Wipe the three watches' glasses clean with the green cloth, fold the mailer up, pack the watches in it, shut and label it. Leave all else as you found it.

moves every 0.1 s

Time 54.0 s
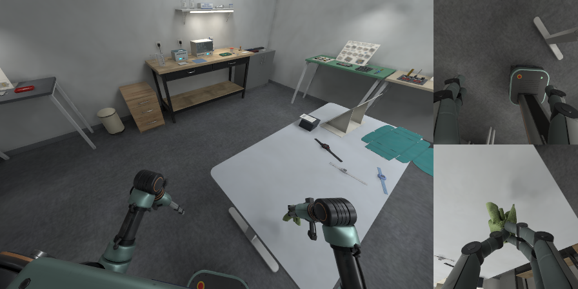C543 R583657309506594534401500517000t500499645i512506645m488507648e577631216 L444664317500600500599500483126t500575645i512426647m488426647e421632247 E509544

B491464537
Rt500531477 B492470531
B494475526
B495482519
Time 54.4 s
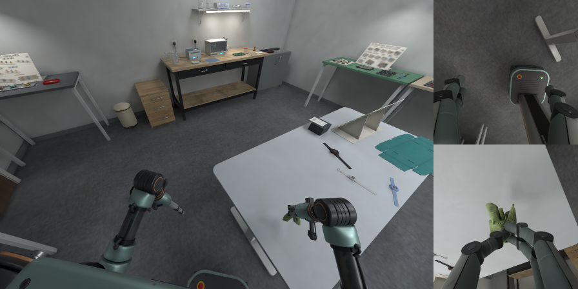C543 R583657309506594534401500517000t500499645i512506645m488507648e579631215 L444664317500600500599500483126t500575645i512426647m488426647e422632246 E509544

B497488513
B498494506
B496495507
B488491516
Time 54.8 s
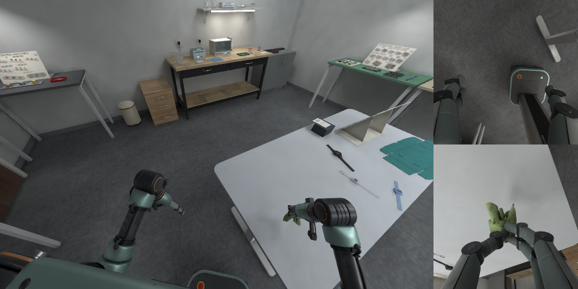C543 R584657309506594534401500517000t500499645i512506645m488507648e580631215 L444664316500600500599500483126t500575645i512426647m488426647e423632244 E509544

B478483529
B468475542
B459467554
B453462563
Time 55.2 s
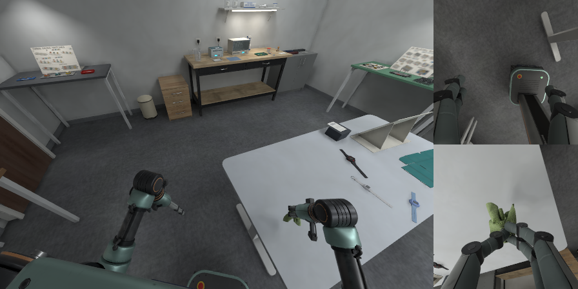C543 R584656308506594534401500517000t500499645i512506645m488508648e579630215 L445664316500600500599500483126t500575645i512426647m488426647e423632248 E509544

B449458569
B448456573
B449456571
B450458569
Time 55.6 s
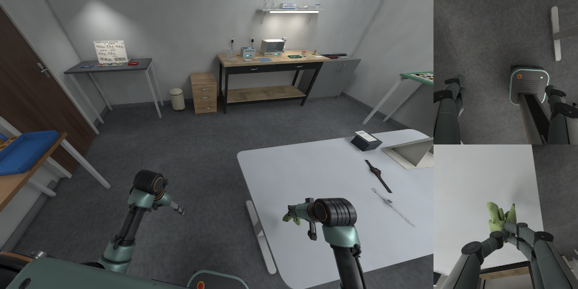C543 R584657309506594534401500517000t500499645i512506645m488508648e579631217 L444664317500600500599500483126t500575645i512426647m488426647e423632250 E509544

B453461564
B459466557
B468474544
B477482532
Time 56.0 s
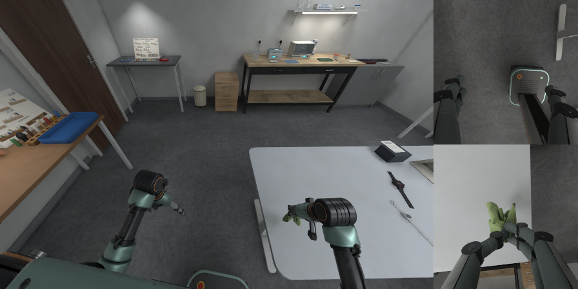C543 R583657310506594534401500517000t500499645i512506645m488508648e579631217 L444664317500600500599500483126t500575645i512426647m488426647e423632246 E509544

B487490519
B496495507
B500495502
B500491501
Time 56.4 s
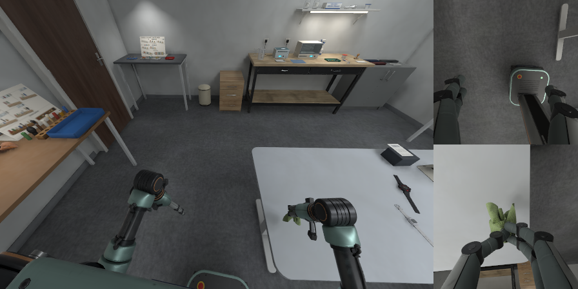C543 R584657309506594534401500517000t500499645i512506645m488508648e580631215 L444664317500600500599500483126t500575645i512426647m488426647e424632244 E509544

B499485504
B499478506
B499471508
B498466509
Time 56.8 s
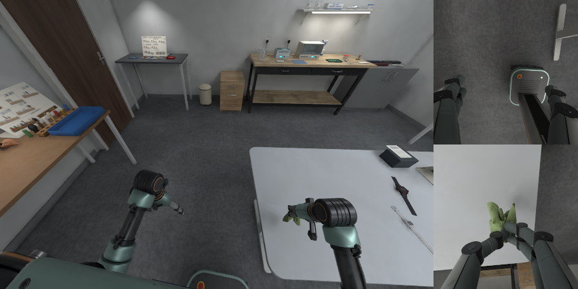C543 R584657309506594534401500517000t500499645i512506645m488508648e579631216 L445664316500600500599500483126t500575645i512426647m488426647e422632245 E509544

B498462510
B498456512
B499452513
B498447515
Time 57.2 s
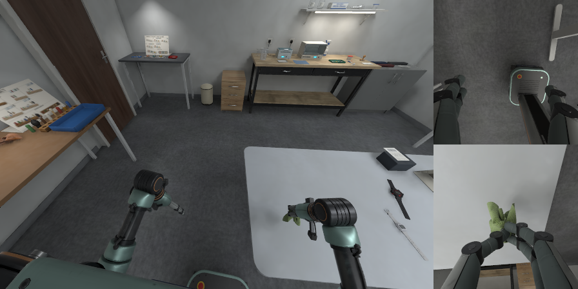C543 R584657309506594534401500517000t500499645i512506645m488508648e581631215 L445664316500600500599500483126t500575645i512426647m488426647e424632244 E509544

B498444516
B498439517
B498436517
B498431519
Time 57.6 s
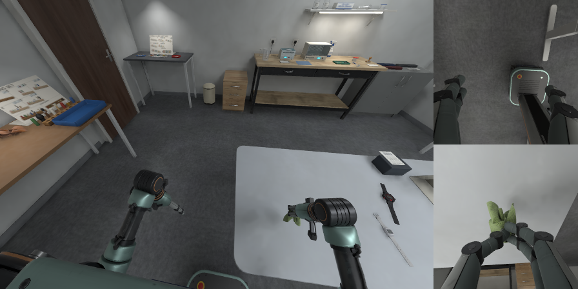C543 R584657309506594534401500517000t500499645i512506645m488508648e581631215 L445664316500600500599500483126t500575645i512426647m488426647e424632244 E509544

B498429520
B498428520
B498424521
B498424521
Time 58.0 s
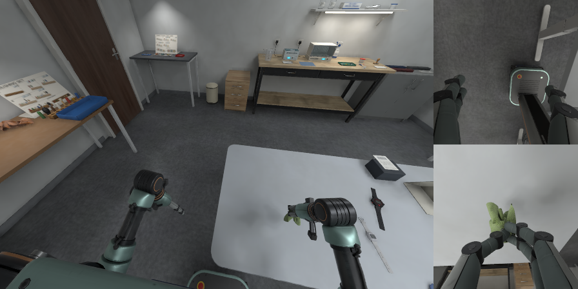C543 R584657309506594534401500517000t500499645i512506645m488508648e576631216 L444664317500600500599500483126t500575645i512426647m488426647e420632246 E509544

B498420522
B497421522
B498420522
B498422521
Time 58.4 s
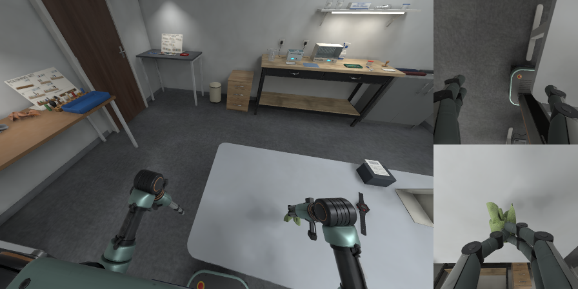C543 R583657309506594534401500517000t500499645i512506645m488508648e576631216 L444664317500600500599500483126t500575645i512426647m488426647e419632246 E509544

B498422521
B497421522
B498423521
B498426520
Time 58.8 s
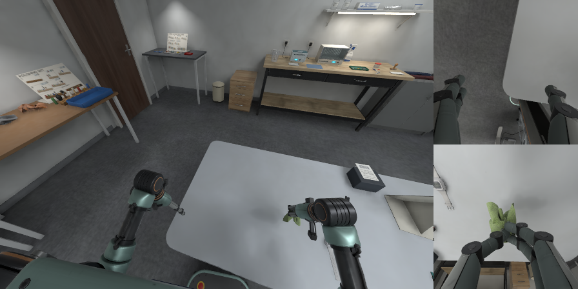C543 R584657309506594534401500517000t500499645i512506645m488508648e580631215 L444664316500600500599500483126t500575645i512426647m488426647e424632244 E509544

B498429520
B498429520
B498434518
B498437517
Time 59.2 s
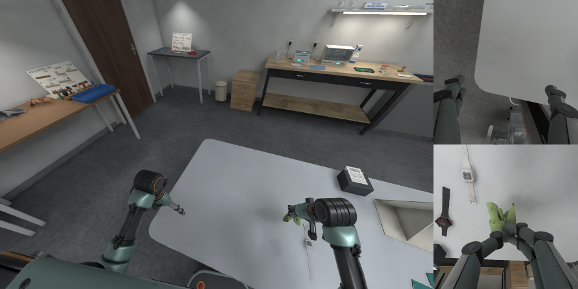C543 R584657309506594534401500517000t500499645i512506645m488508648e576631216 L444664316500600500599500483126t500575645i512426647m488426647e420632246 E509544

B498440517
B498445515
B498450514
B498454513
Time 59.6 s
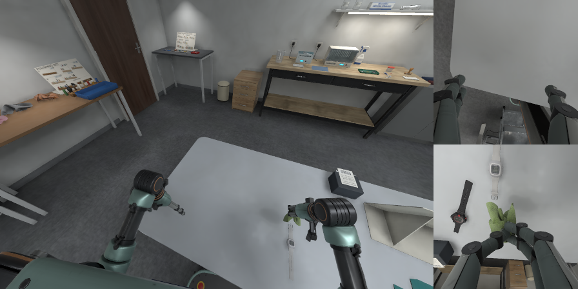C543 R583657309505594534401500517000t500499645i512506645m488508648e580631215 L444664317500600500599500483126t500575645i512426647m488426647e423632244 E509544

B499459512
B499464510
B499469508
B499476506
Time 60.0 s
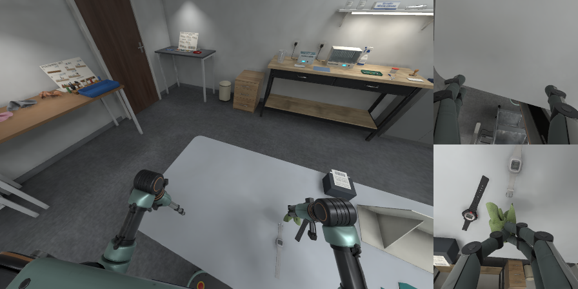C543 R583657309505594534401500517000t500499645i512506645m488508648e578631216 L444664316500600500599500483126t500575645i512426647m488426647e421632245 E509544

B499481505
B499487504
B500492502
hold
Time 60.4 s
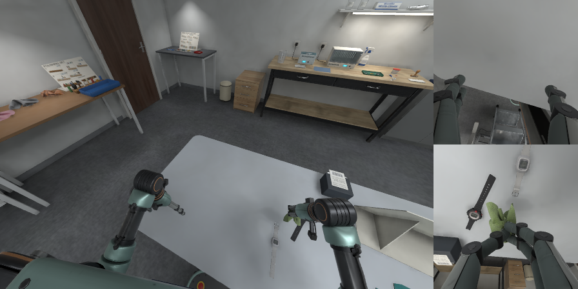C543 R583657309506594534401500517000t500499645i512506645m488508648e579631216 L444664317500600500599500483126t500575645i512426647m488426647e423632245 E509544

hold
hold
hold
hold
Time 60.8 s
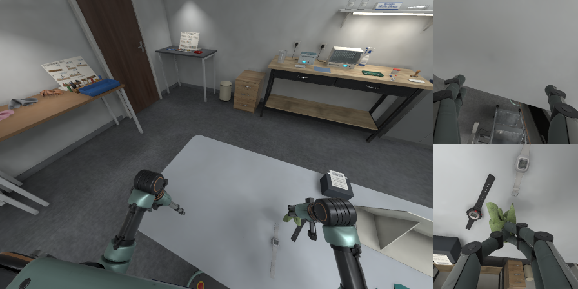C543 R584657309506594534401500517000t500499645i512506645m488508648e580631215 L444664316500600500599500483126t500575645i512426647m488426647e424632244 E509544

hold
hold
hold
hold
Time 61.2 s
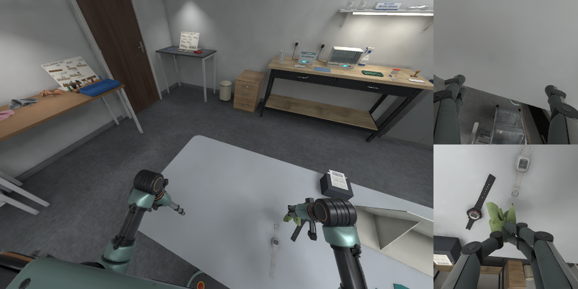C543 R584657309506594534401500517000t500499645i512506645m488508648e580631215 L444664316500600500599500483126t500575645i512426647m488426647e423632244 E509544

E499500
E487503
E462507
E429514
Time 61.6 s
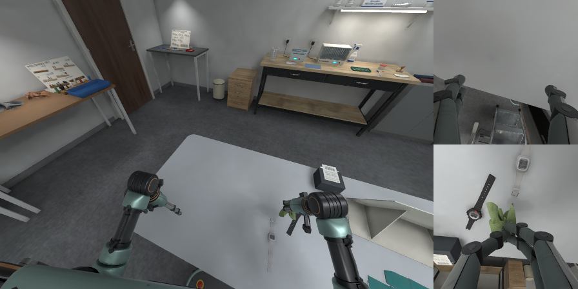C544 R580657313504594534401500513000t500499645i512506645m488508648e581630219 L440664314500600500599500487126t500575645i512426647m488426647e423632241 E506545

E397520
E369526
E349530
E341532
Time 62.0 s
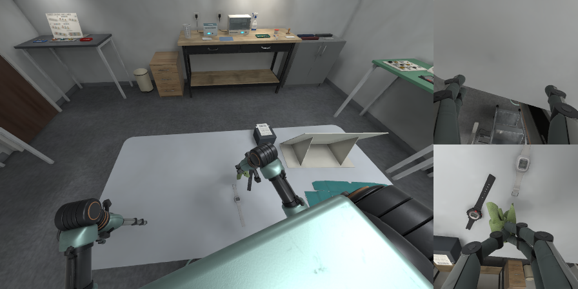C550 R524655345485594531409500458000t500499645i512506645m488508648e574628266 L405662271500600500591500542126t500575645i512426647m488426647e429630200 E474551

E345531
E360528
E385523
E419516
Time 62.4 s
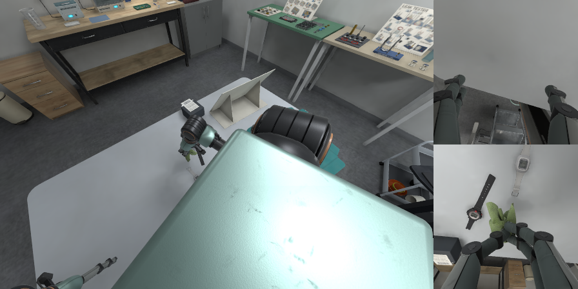C556 R464653343472594520442500418000t500499645i512506645m488508648e548627300 L398660220500600500558500582126t500575645i512426647m488426647e455628171 E444557

hold
hold
hold
hold
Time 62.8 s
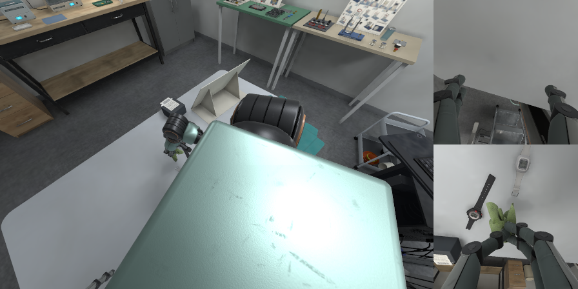C558 R448652337469594515456500410000t500499645i512506645m488508648e537626307 L402660205500600500544500590126t500575645i512426647m488426647e465627165 E435559

hold
hold
hold
R501498499 L501498500
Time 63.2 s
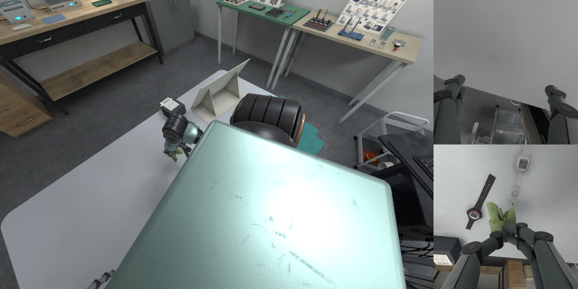C558 R448652337469594515456500410000t500499645i512506645m488508648e537626307 L402660205500600500544500590126t500575645i512426647m488426647e465627165 E435559

R501492500e500493500 L501492500e500493500
R501483500e500484500 L501483499e500484500
R501476500e499478501 L500476499e499477499
R501474499e499477501 L501475499e499477500
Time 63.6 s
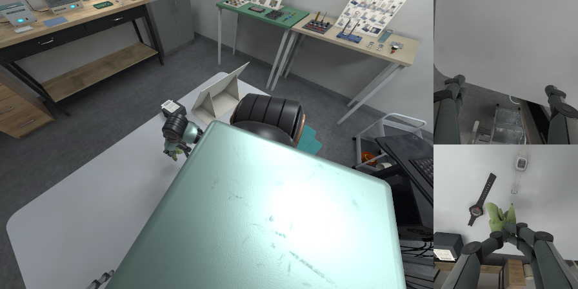C558 R448652337469594515456500410000t500499645i512506645m488508648e537627307 L402659205500600500544500590126t500575645i512426647m488426647e465629165 E435559

R501476499e499478500 L501476500e500478501
R500483500e500481498 L501483500e501481501
hold
hold
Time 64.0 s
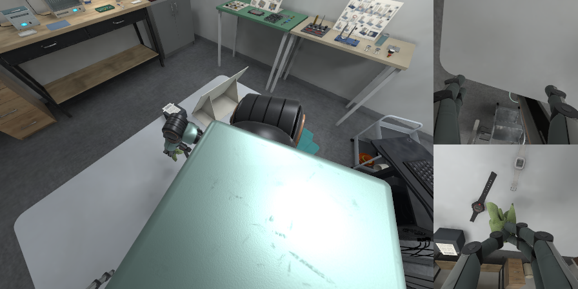C558 R447652337469594515456500410000t500499645i512506645m488508648e536626307 L402660205500600500544500590126t500575645i512426647m488426647e465627165 E435559

hold
hold
hold
hold
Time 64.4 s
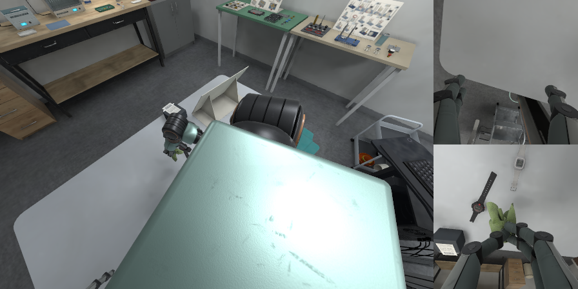C558 R447652337469594515456500410000t500499645i512506645m488508648e537626307 L402660205500600500544500590126t500575645i512426647m488426647e465627165 E435559

hold
E502500
E520499
E550498
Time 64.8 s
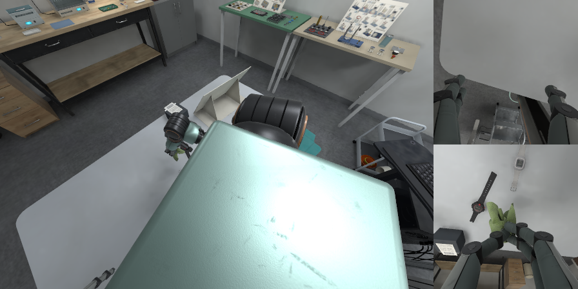C558 R449652338469594515455500411000t500499645i512506645m488508648e538626307 L401660207500600500545500589126t500575645i512426647m488426647e464627165 E436559

E586497
R501499499 E614496
E629496
R501499499 E624496
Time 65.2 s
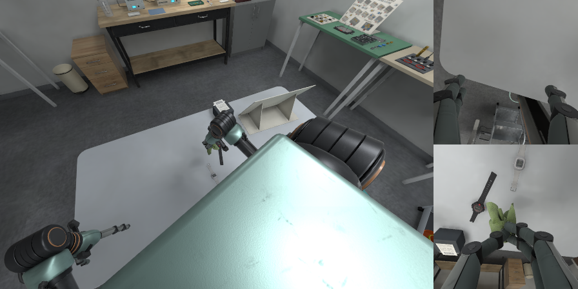C557 R501652349480594527419500441000t500499645i512506645m488508648e566626281 L399660254500600500581500559126t500575645i512426647m488426647e437628189 E463558

E602497
E567498
hold
hold
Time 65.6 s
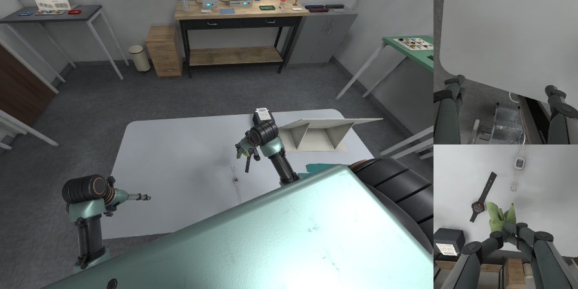C557 R534652343488594532406500466000t500499645i512506645m488508648e577626260 L409660281500600500594500534126t500575645i512426647m488426647e427628208 E479557

hold
hold
hold
hold
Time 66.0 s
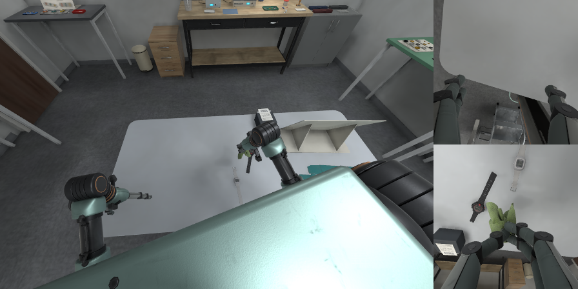C557 R535653343489594532406500467000t500499645i512506645m488508648e577626259 L410660282500600500594500533126t500575645i512426647m488426647e426628209 E480557

R502509495495504499500
R504519491491508498500
R505525489488510497500
R506525490488510497500
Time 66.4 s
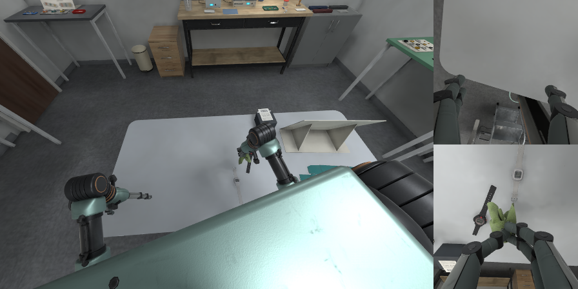C557 R536659340493597523403499476000t500499645i512506645m488508648e574628259 L410660282500600500594500533126t500575645i512426647m488426647e426628209 E480557

R506524490488509497500
R507524490488509498500
R506525489488510498500
R506523490489510497500
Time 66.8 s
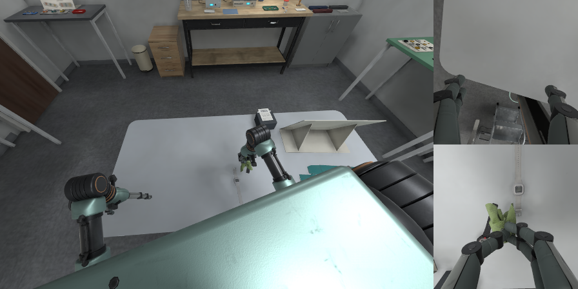C557 R539671336499600505400499491000t500499645i512506645m488507648e571628261 L410660282500600500594500533126t500575645i512426647m488426647e426628209 E480557

R503514493493506498500 L500499499
hold
hold
R501499499
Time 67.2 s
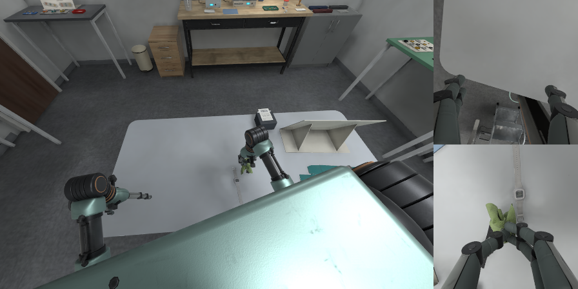C557 R540673334500600500400500495000t500499645i512506645m488507648e570628262 L410660282500600500594500533126t500575645i512426647m488426647e426628209 E480557

R501499499
hold
R500501498500500501500
R496510489499500507500
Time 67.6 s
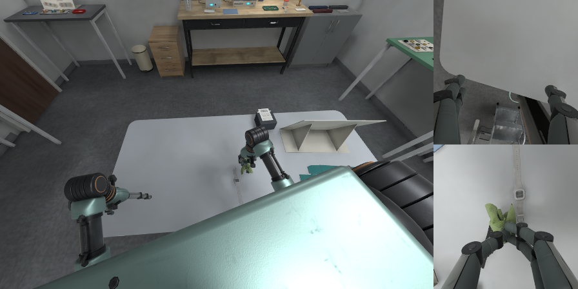C557 R540674334500600500400500495000t500499645i512506645m488507648e570628262 L410660282500600500594500533126t500575645i512426647m488426647e426628209 E480557

R493520479499500514500
R491525472499500518500
R491526472499500518500
R491527476499500516500
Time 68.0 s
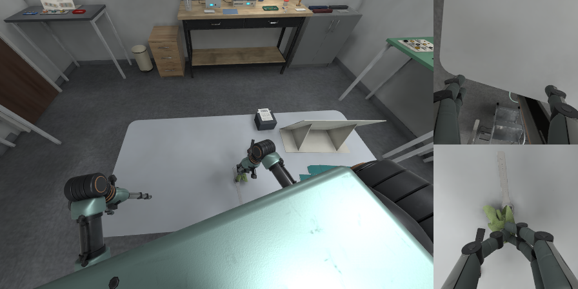C556 R535685324476597499403476495000t500499645i512506645m488507648e580625253 L410660282500600500594500533126t500575645i512426647m488426647e426628209 E480557

R491527481499500514500
R491527488500500509500
R491527493
R492523497500500501500
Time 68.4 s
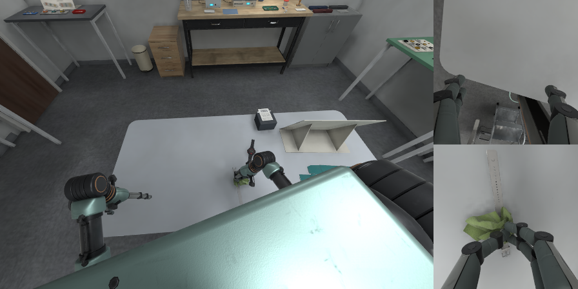C557 R531694320466594498406466495000t500499645i512506645m488507648e580625248 L410660282500600500594500533126t500575645i512426647m488426647e426628209 E480557

R495517498
R498509500
hold
hold
